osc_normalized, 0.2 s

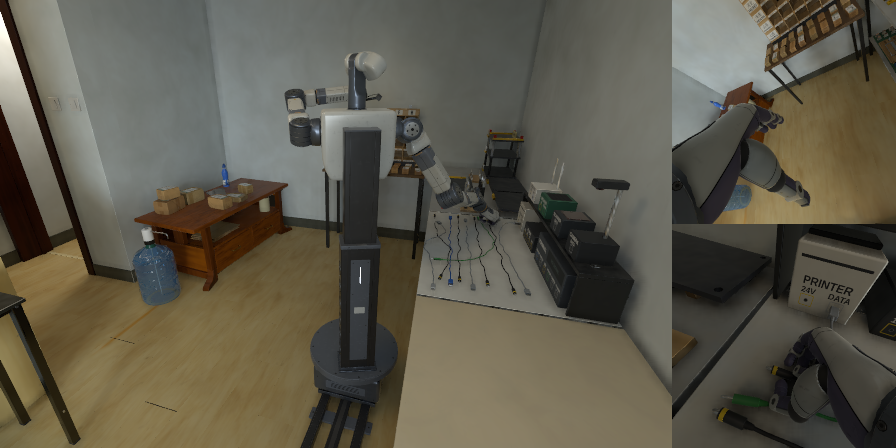R 299 -772 -4, 45 -15 -88, -32 -95 0, 11, tips 18 28 106, 17 65 107, 6 43 74, -10 40 66, -22 39 60. L 516 -71 481, 0 0 -100, -100 0 0, 96, tips 15 12 123, 21 -106 124, 4 -106 125, -13 -107 122, -28 -104 102. Base. Camera -1368 170 719, 92 -5 -39, -6 -100 -1

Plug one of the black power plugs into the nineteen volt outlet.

[0.000, 0.000, 0.000, 0.000, 0.000, 0.000, 0.89, 0.001, 0.032, 0.001, 0.007, -0.026, 0.006, 0.000, 0.000, 0.000, 0.000, 0.000, 0.000, 0.000, 0.000, 0.000, 0.000, 0.000, 0.000, 0.000, 0.000, 0.000, -1.00, 0.000, 0.000, 0.000, 0.000, 0.000, 0.000, 0.000, 0.000, 0.000, 0.000, 0.000, 0.000, 0.000, 0.000, 0.000, 0.000, 0.000, 0.000]
